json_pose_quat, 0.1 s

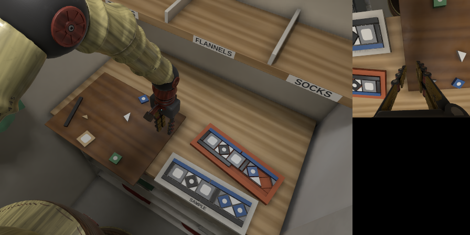R 596 -30 64, 0 0 -100, 6 100 0, 28. Base. Camera 193 -290 845, 49 27 -83, 52 -85 3
{"arm": {"position": [0.596, -0.030, 0.064], "rotation": [0.002, 0.032, 0.999, -0.002], "gripper": 0.028}, "base": [0.000, 0.000, 0.000]}

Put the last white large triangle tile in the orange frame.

{"arm": {"position": [0.590, 0.033, 0.064], "rotation": [-0.003, -0.047, 0.999, 0.002]}}
